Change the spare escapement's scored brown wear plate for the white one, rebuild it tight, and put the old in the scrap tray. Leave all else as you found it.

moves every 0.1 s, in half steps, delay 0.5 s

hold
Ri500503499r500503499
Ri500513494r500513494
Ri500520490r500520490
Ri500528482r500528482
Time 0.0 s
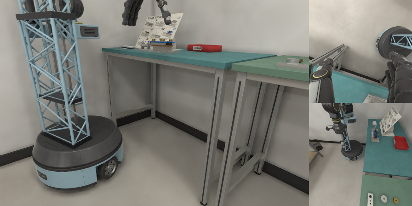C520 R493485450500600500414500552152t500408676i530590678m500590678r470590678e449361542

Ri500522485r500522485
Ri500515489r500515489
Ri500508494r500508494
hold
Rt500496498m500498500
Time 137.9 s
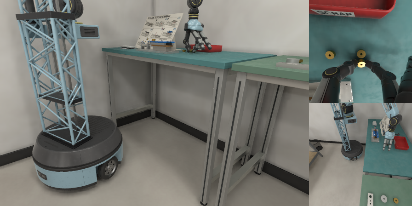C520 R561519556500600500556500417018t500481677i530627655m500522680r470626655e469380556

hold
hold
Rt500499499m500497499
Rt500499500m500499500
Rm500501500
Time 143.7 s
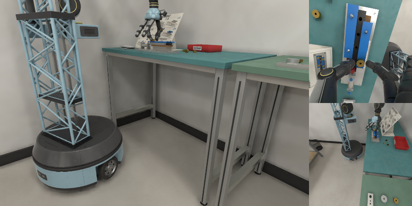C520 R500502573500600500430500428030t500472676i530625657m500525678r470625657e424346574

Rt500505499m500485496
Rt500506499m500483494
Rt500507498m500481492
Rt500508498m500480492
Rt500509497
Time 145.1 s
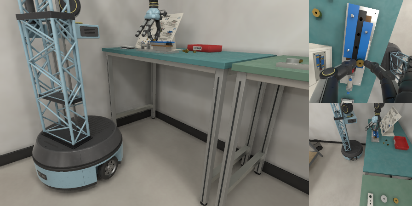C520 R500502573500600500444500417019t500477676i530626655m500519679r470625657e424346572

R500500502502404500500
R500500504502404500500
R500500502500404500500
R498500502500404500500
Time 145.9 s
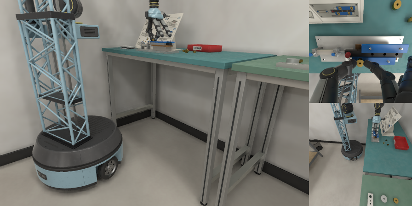C520 R500502573500600500572500431018t500477676i530626655m500518679r470625657e425345560

R498500500500404500500
R498500500500404500500
R498500500500402500500e507506462
R498500500500402500500
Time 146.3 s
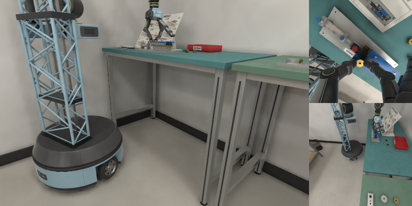C520 R500502573500600500600500494018t500477676i530626655m500518679r470625657e426346554

R498500498500402500500
R498500500500400500500
R500500498500400500500
R500500498500400500500
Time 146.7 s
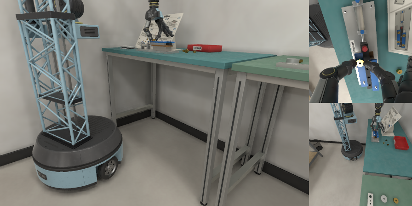C520 R500502573500600500585500552018t500477676i530626655m500518679r470625657e427346550

R500500498500402500500t500501500m500498499e508514454
R500500498500402500500t500501499m500497497
R500500498500408500500t500502499m500495497
R500500500500440500500m500492496
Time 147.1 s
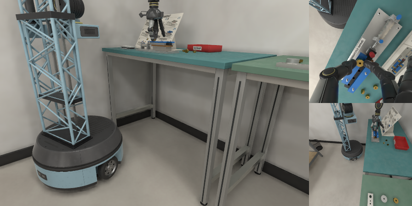C520 R500502573500600500529500596018t500477676i530626655m500518679r470625657e428347542

Rt500503499m500489496
Rm500487496
hold
R502500500500496500500
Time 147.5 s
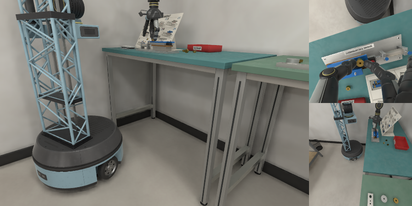C520 R500502573500600500458500591020t500477676i530626655m500520679r470625657e429350533

R502500500500472500500t500501500m500496500
R502500498500450500500m500495500
R502500498500462500500t500502500m500493500
R500500500500484500500t500503500m500490498
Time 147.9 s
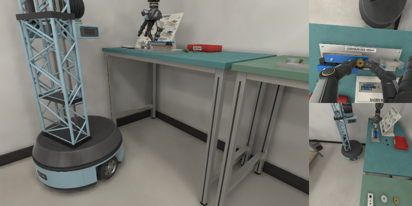C520 R500502573500600500435500576019t500477676i530626655m500519678r470625657e430351530

Rt500504500m500487496
Rm500486494
Rt500501500m500499499r500501499
Rt500500499
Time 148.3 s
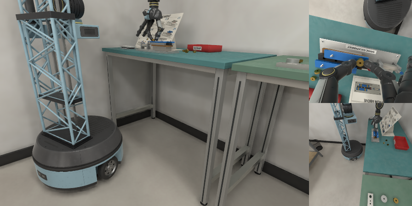C520 R500502573500600500419500559020t500476676i530626655m500520679r470625657e431352527

Rm500500501r500501500
Rt500499500m500500501
R500500500500504500500t500498500m500501500
R500498500500514500500t500498500r500499501e498498502
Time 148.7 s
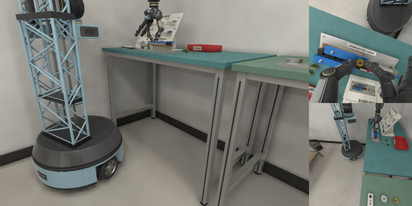C520 R500502573500600500418500557020t500476677i530626655m500519679r470625657e431352527

R500496500500530500500t500496500m500502499r500497503
R500494500500560500500t500494500m500507499r500498502
R500494500500586500500t500496500i500499501m500506499r500501499
R500496502500600500500t500498500m500503499
R500498500500602500500t500501499e492486540
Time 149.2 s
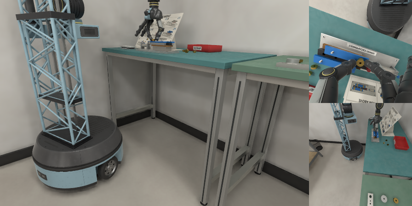C520 R500502573500600500418500558022t500476676i530626655m500521681r470624657e431352527

R500500500500600500500t500502499i500499501m500499499
R500500498500598500500
R500500500500598500500t500501500
R500498500500598500500
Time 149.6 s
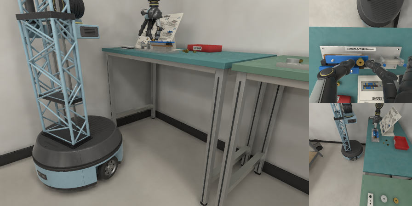C520 R500501573500600500447500585032t500471676i530626655m500526679r470623659e429350532

R498498500500598500500
R498500500500596502500e495496526
R500500500500596500500
R502500500500598500500
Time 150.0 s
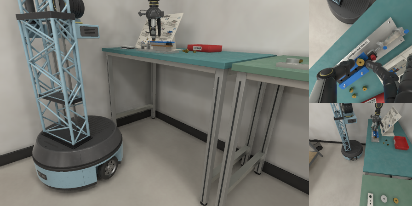C520 R500501573500600500527500596030t500472676i530625657m500525678r470625657e427347543

R500498502500598500500
R500500500500596500500
R500500498500596500500
R498500500500596500500e497498522
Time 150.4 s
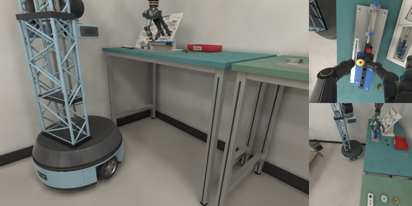C520 R500501573500600500583500555030t500472676i530625657m500525678r470625657e426346549

R500500502500598500500
R500500500500598500500
R500500500500596500500
R498498500500596500500
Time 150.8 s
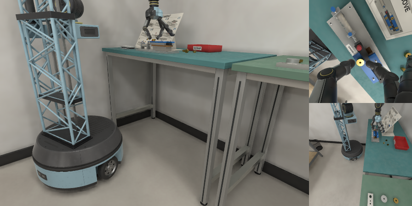C520 R500500573500600500600500496030t500472676i530625657m500525678r470625657e425345554

R500502500500598500500
R500506500500598500500e501502524
R500508500500584500500
R500504500500548500500
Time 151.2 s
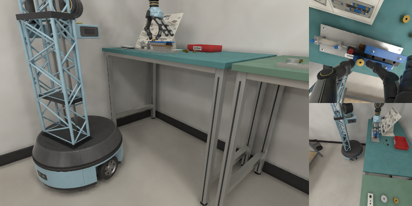C520 R500500573500600500567500425030t500472676i530625657m500525678r470625657e424345561

R500502502500516500500
hold
hold
Rt500507500i500501499m500491500r500502499
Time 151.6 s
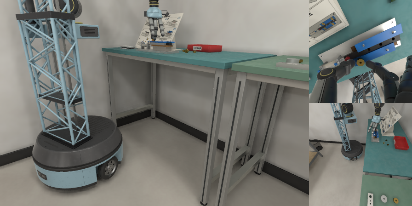C520 R500501573500600501502501400030t500472676i530625657m500525678r470625657e424345566

hold
hold
Ri500501499m500492499
Rt500504500m500489498
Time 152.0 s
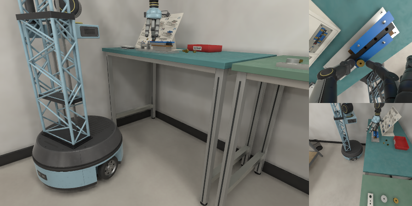C520 R500502573500600501488501401030t500472676i530625657m500525678r470625657e424345567

Rt500506499m500485497
Rt500508498m500483495
Rt500510497m500481493
Rt500511496m500481492
Rt500512495
hold
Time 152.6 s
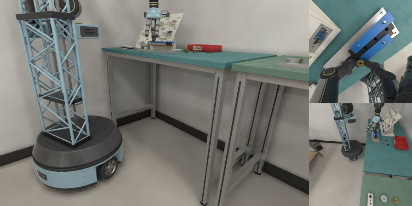C520 R500501573500600500489500401020t500477676i530626656m500520679r470627655e424345567

hold
R500500500500462500500
R500500500498422500500
R500500500500404500500
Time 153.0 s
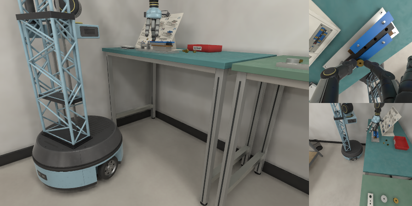C520 R500501573500600500489500401018t500478677i530626655m500519680r470626655e424345567

R500500500500402500500
R500500500500404500500t500501500m500495498e505502466
R500500502500404500500t500502500m500494496
R500500500500404500500m500491495
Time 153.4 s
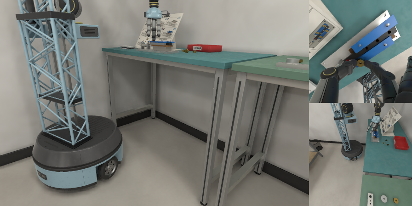C520 R500501573500600500516500401017t500479676i530626655m500519679r470626655e424345565

R500500500500404500500t500504499m500489494
R498500500500404500500t500506499m500487495
R498500500500402500500t500508498m500485495
R498500500500402500500e505504464
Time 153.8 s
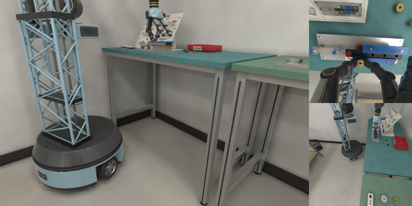C520 R500501573500600500570500429019t500478676i530626655m500520679r470626655e425345561

R498502500500404500500
R500502498500404500500t500502499m500496501
R500500500500404500500t500503498m500494501
R500500500500404500500t500504497m500492500
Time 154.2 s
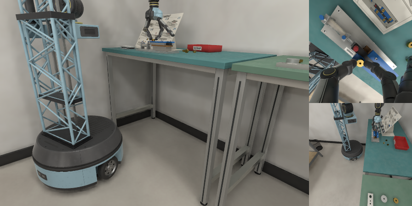C520 R500501573500600500600500491018t500478677i530626655m500519677r470626655e426345555

R500502498500404500500t500506496m500490498
R500502500500404500500t500508497m500488496e510510460
R500502500500402500500t500509497m500487494
R500502498500400500500
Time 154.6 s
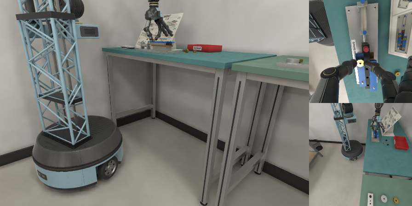C520 R500501573500600499581500558018t500478677i530626655m500519679r470626655e426346549

R500502500500400500500
R500502500500400500500t500501502m500497498
R500502500500400500500m500495497e512518450
R500502500500400500500t500502503m500493496
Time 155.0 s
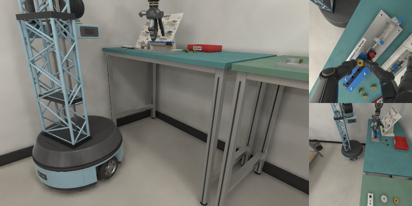C520 R500501573500600500515500599017t500478675i530626655m500518680r470626655e428348540

R500502500500400500500t500504501m500491495
R500502502500398500500t500505500m500489496
R500502500500406500500t500507497m500487496
R500504500500440500500
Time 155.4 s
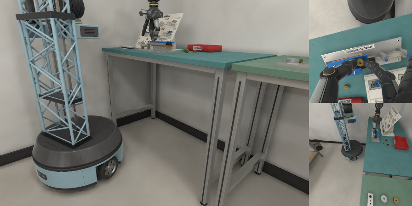C520 R500501573500600500445500583018t500478676i530626655m500519679r470626655e429350531

hold
R500504502500498500500t500502497m500499502
Rt500503495m500498502
Rt500503496
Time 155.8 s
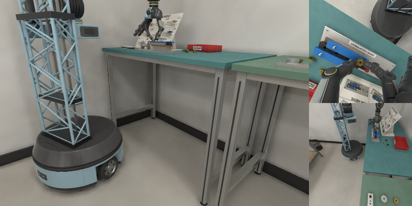C520 R499501573500600500403500526016t500478678i530626655m500517677r470626655e431354521

Rt500501500m500498499
Rt500499503m500498498
Rt500498503m500499498
R500502500500504500500t500498502m500499498
